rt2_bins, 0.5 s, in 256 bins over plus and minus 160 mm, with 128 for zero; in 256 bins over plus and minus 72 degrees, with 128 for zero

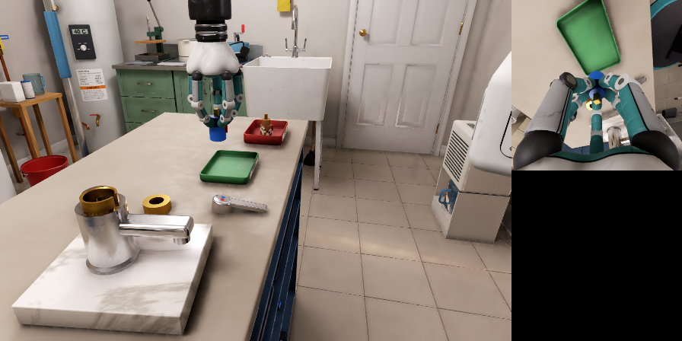R 620 33 142, 0 0 -100, -62 78 0, 21, tips 0 -17 146, 18 -5 147, 11 15 147, -11 15 146, -18 -5 147. Base. Camera 150 504 333, 56 -71 -43, -79 -61 -1

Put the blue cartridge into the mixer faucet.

0 102 215 154 128 128 131 246 128 128 128 128 128 128 128 128 128 128 128 128 128 128 128 128 128 128
